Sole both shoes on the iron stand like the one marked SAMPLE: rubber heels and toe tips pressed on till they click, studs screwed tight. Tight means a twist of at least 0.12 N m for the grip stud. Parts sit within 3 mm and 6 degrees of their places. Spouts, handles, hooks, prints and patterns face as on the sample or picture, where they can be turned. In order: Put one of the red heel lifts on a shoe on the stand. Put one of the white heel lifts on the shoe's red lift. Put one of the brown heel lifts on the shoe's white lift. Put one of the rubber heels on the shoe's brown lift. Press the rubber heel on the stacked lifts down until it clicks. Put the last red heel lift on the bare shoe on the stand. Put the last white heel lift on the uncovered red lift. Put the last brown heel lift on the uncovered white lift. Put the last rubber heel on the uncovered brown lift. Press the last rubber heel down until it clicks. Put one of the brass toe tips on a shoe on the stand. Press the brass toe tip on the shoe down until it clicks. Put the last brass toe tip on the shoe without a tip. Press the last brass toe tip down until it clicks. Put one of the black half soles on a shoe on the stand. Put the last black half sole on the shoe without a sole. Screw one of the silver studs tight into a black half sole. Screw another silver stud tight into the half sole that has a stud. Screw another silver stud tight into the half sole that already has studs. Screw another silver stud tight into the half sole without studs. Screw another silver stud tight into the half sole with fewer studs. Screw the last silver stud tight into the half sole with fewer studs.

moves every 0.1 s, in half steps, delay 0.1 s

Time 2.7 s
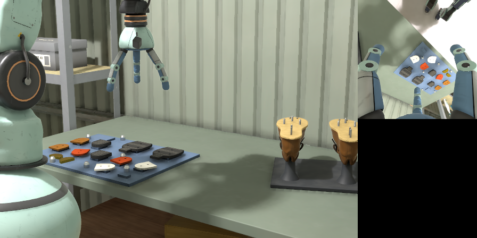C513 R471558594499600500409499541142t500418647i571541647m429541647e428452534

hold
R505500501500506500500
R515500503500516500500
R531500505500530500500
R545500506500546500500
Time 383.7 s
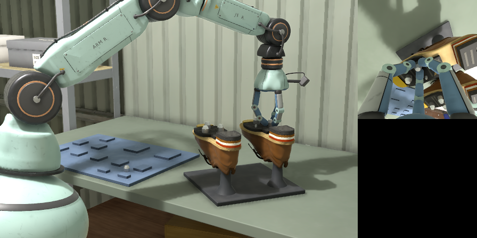C513 R563589612499600501431500428013t500486646i515502646m492512646e486505581

R499500498500542500500
R498500501500524500500t501513493i481505492m507477490
Rt501513493i481507492
hold
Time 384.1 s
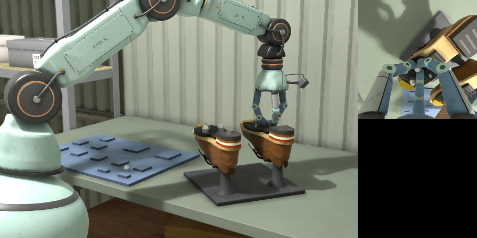C513 R563589612499600501415500447012t500487646i513501645m491512646e486504580

hold
Rt500506497i490501497m506489496
Rt500499500i500499500m501500500
Rt500498500i502501500m498501500
R500500500t500496500i503503500m496502500
Rt500496500i503504500m495501500
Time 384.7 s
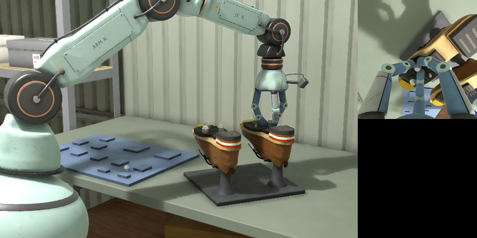C513 R563589612499600501415500447016t500484646i516500646m491514646e486504580

Rt500497500
Rt500499500
Ri500501500
R498492501i500503500m498498500
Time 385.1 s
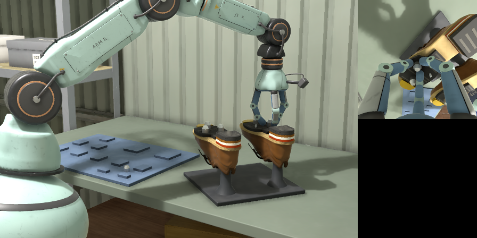C513 R563589612499600501415500447022t500481646i518503646m487515646e486504580

R496478500t500499500i500504500
R488468500i500505500m497497500
R475464501500496500500i500504501
R460466502500488500500m498498500
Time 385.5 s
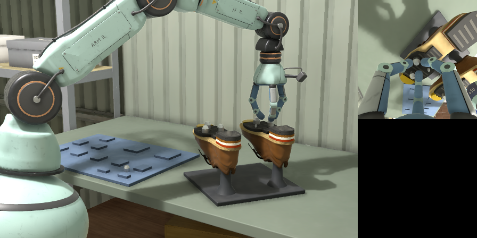C513 R561584612499600501415500447023t500480646i518507646m485512646e484502580

R446472503498478501500i500502501
R433478504498466501500
R422484505500456500500
R411490505500444500500
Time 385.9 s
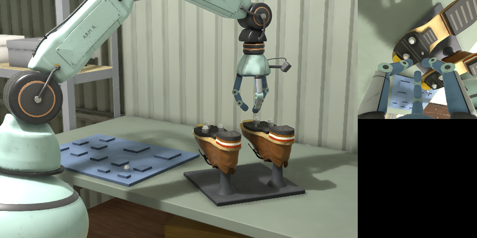C513 R548578613500600500428500431024t500480646i518510647m483511646e475492579

R402496506498434501500
R398500508498426501500
R398502508501422502500
R402504506501420502500
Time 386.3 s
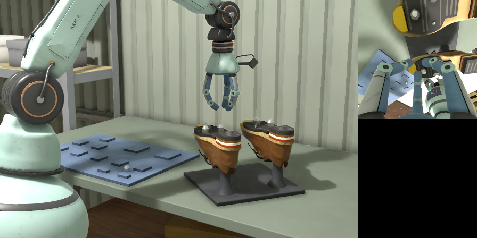C513 R527578615500600500472500404024t500480646i518510647m483511646e459480577

R406508506499418503500
R409512506499418503500
R412514507500420500500
R411518505500420500500
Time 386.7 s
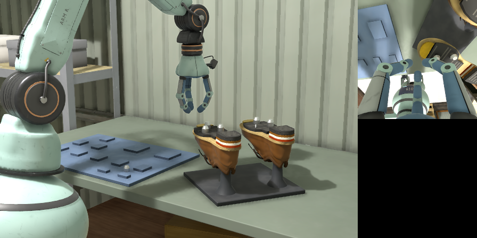C513 R506580616500600500533500406024t500480646i518510647m483511646e447473573

R409522506499418503500
R412524507499420503500
R412528507501422502500
R418530506501428502500
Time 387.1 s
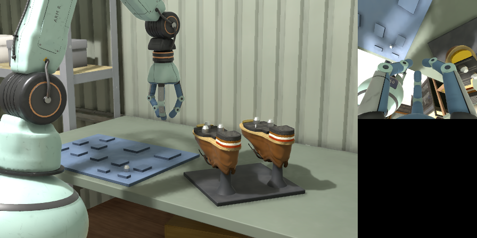C513 R486585617500600500582500443024t500480646i518510647m483511646e437469570

R427534505498436501500
R436540505500442500500
R443544505501450502500
R451546503501456502500
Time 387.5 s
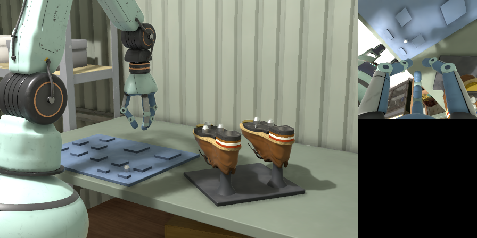C513 R470593618500600500599500487024t500480646i518510647m483511646e434468569

R458550503501460502500
R467556503500464500500
R473562502500466500500
R479560500501474502500
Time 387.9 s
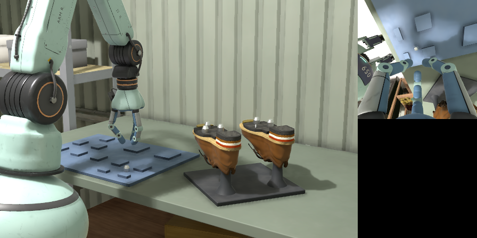C513 R461605619500600500599500517024t500480646i518510647m483511646e436470575

R489556502501484502500
R494544501500492500500
R497528499
R499512498
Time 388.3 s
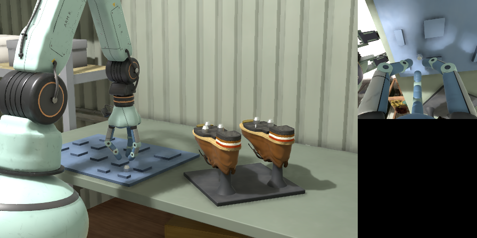C513 R459616619500600500596500528024t500480646i518510647m483511646e441475584

R500504500
hold
hold
hold
hold
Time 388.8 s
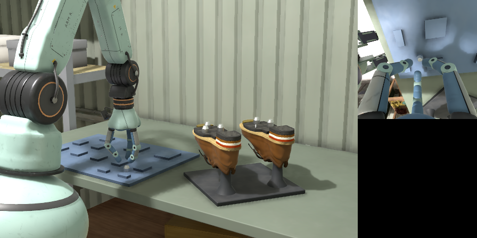C513 R459617619500600500596500528024t500480646i518510647m483511646e441476586

R500506504500502500500
R501514509500504500500
R501520509500504500500
R500522507500504500500
R500522504
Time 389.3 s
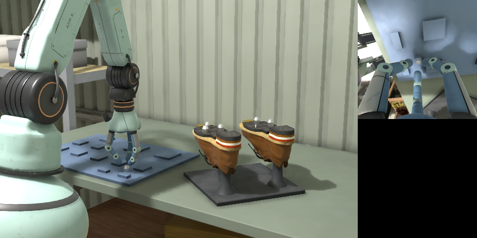C513 R459619620500600500597500525024t500480646i518510647m483511646e443478588

R499522503
R501518502
R500512500
hold
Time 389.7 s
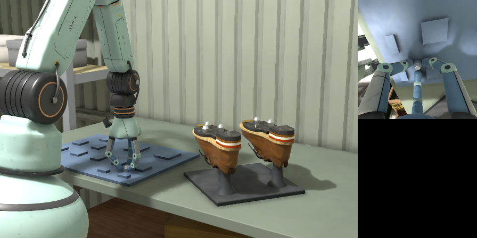C513 R459624621500600500597500524024t500480646i518510647m483511646e445481592

hold
hold
Rt500504500i495497500m503497500
hold
Rt500504501
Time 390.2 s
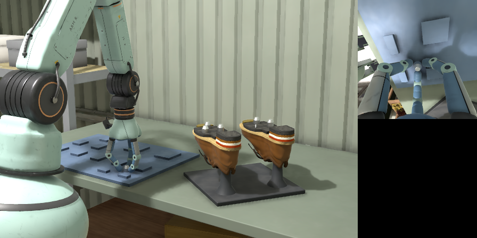C513 R459625621500600500597500524023t500481646i517510647m483510646e445481593

Rt500504500i495497499m504498500
Rt500503500i499500499m500501500
Rt500503498i495497497m504498498
Rt500506496i491495495m508495495
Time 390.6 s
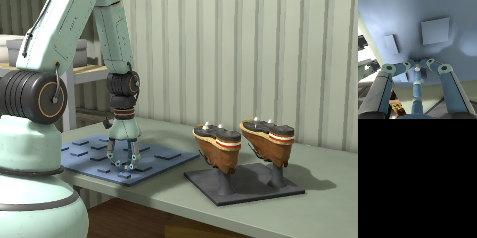C513 R459625621500600500597500524015t500485647i513508647m486508647e445481593

Rt500508496i488493494m511493494
R501494502
R501484502
R502468499500498500500i490494495
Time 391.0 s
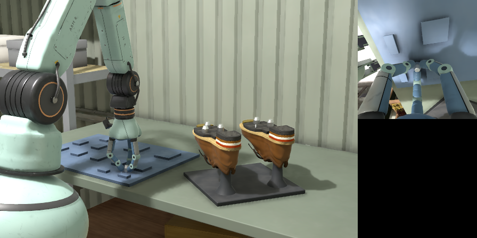C513 R459624621500600500597500524013t500486646i512507646m486507646e445481592

R505450497500494500500m511495495
R512440497500486500500
R520436498500474500500
R526434497500462500500
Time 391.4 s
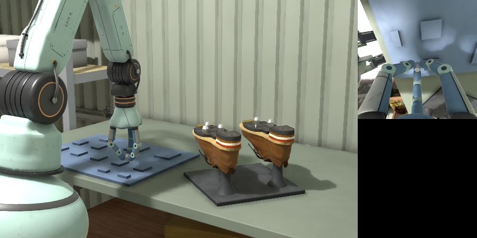C513 R461614621500600500595500530013t500486646i512507646m486507646e441475585

R534434494500452500500
R543438494497446499500
R549442493497442499500
R556446493499436498500
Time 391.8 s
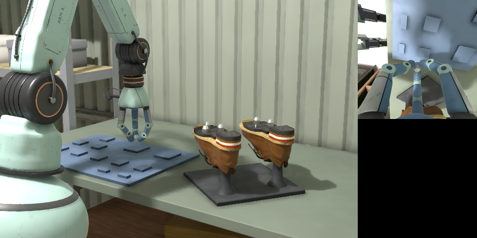C513 R468600620500600501580500561013t500486646i512506646m487508646e437470575

R562450492500428500500
R567454492497422499500
R571458491499420498500i490496495m510494495
R575462489499416498500
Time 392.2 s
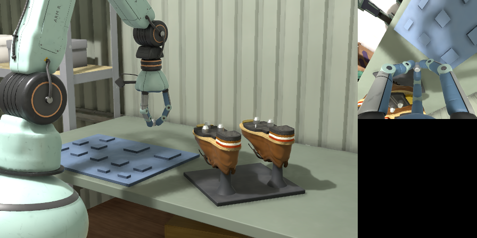C513 R481588618499600500538500593013t500486646i512506646m487508646e436469570

R575466489499416498500
R573472490497416499500
R576474488497414499500
R578478487499416498500
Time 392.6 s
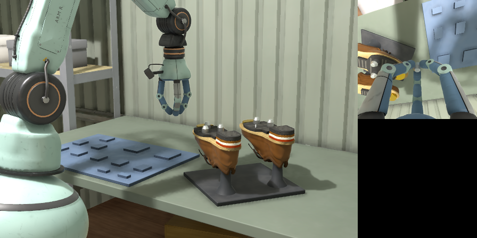C513 R498581616499600500475499597013t500486646i512507646m486508646e441470571

R579484489500418500500
R584488489500418500500
R588492489499416498500
R594494487499416498500
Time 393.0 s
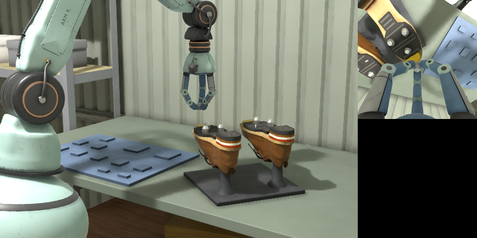C513 R515577613499600500423499563013t500486646i512507646m486508646e450474574

R599498487499418498500
R600504486500424500500
R599510487500434500500
R585514488501452497500
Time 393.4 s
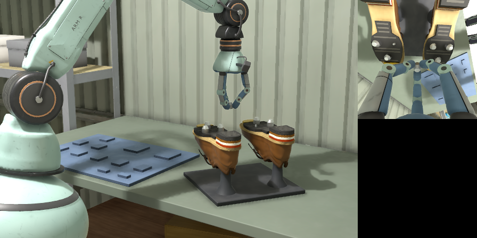C513 R537576610498600500400498507013t500486646i512507646m486508646e464483576

R564518491501474497500
R538518494501488497500
R520516498
R507510500
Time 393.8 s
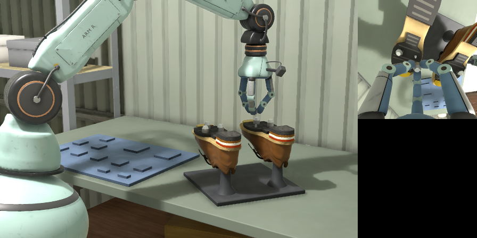C513 R552580608499600500402499482013t500486646i512507646m486508646e475491577

hold
hold
hold
hold
hold
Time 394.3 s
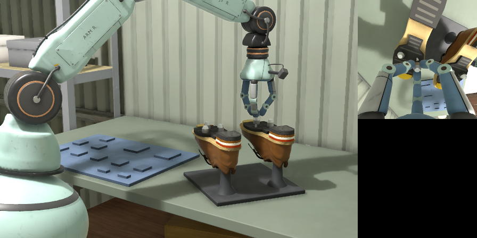C513 R553581608500600500402500482013t500486646i512507646m486508646e476492578

hold
hold
Ri490497495m511494494
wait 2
R499514498
R499526498499498503500
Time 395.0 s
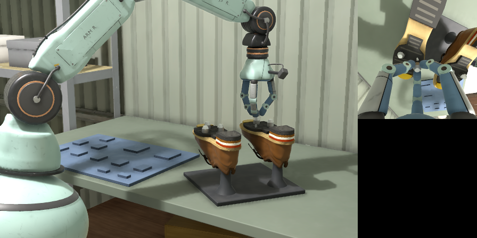C513 R553581608500600500402500482013t500486646i511507646m486507646e476492578

R502524499
R502516499
R499512498
R499510498
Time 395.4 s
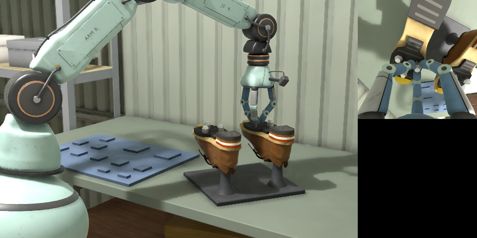C513 R553586608499600500402499481013t500486646i511507646m486507646e477494578

R500508500
R500508500
R500508500
R500506500
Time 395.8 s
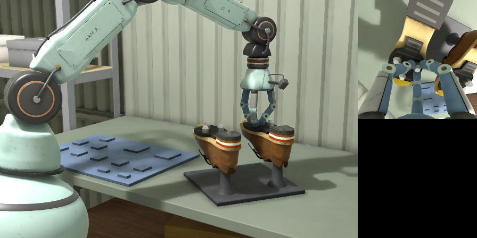C513 R552588608499600500402499482013t500486646i511507646m486507646e478494578

hold
Rt499507496i492496496m512496494
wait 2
R499500498499530498500
R499500498499562498500
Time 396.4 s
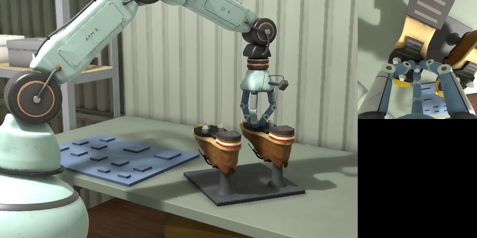C513 R552588608499600500402499482013t500486646i511507646m486507646e478494578

R499500498502586499500
R502500499502602499500
R500500500500608500500
R500500500500610500500
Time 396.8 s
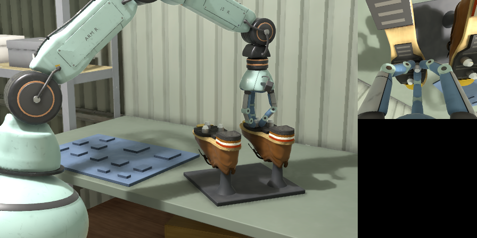C513 R552589608499600500409499541013t500487645i511507646m486508646e478494578

R500500500500608500500t499506498m512493494
R501500497500610500500
R502500499500608500500
R500500500500608500500
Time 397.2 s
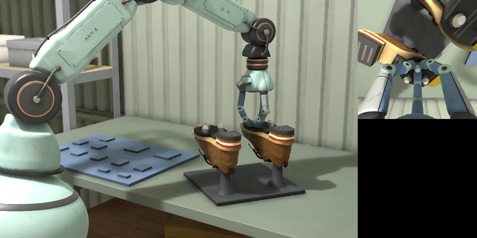C513 R552589608499600500469500595013t500487646i512508646m487509646e478494578

R500500500500610500500
R502500499500608500500
R502500499499608498500
R501500497499608498500
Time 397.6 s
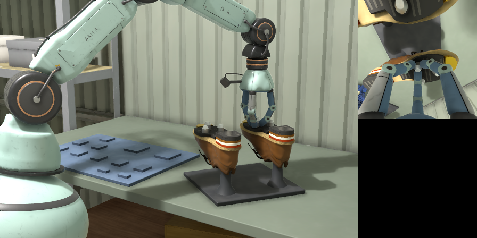C513 R552589608499600500549500587013t500487646i513507646m487509646e478494578

R501500497500608500500
R501500497500610500500
R501500497500608500500t499506497m511492493
R501500497500610500500
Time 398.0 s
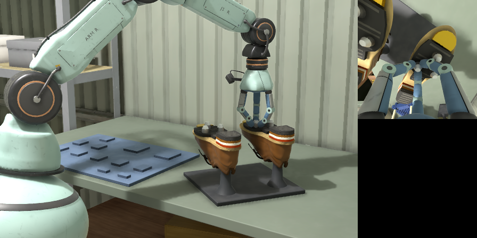C513 R552589608499600500597501523013t500487646i513507646m488509646e478494578

R501500497499608498500
R499500498499608498500
R499500498500610500500t499507497i489498496
R499500498500610500500
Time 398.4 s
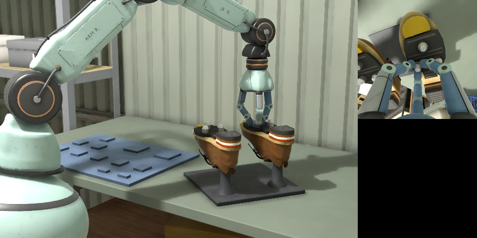C513 R552589608499600500583501444013t500486646i513506646m488508645e478494579

R499500498500608500500
R499500498500608500500
R500500500500610500500i489498495m509492494
R500500500500608500500
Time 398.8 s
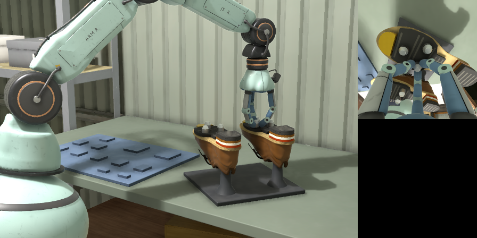C513 R552589608499600500514501401013t500486646i513507646m488508645e478494578

R499500498500608500500
R499500498500606500500
R498500501500592500500
R498500501500574500500
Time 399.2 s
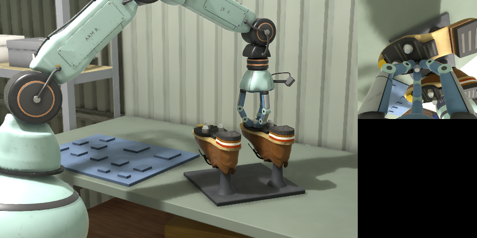C513 R552589608499600501437500422013t500486646i512507646m487507646e478494578

R498500501500542500500
hold
R498500501498502501500
hold
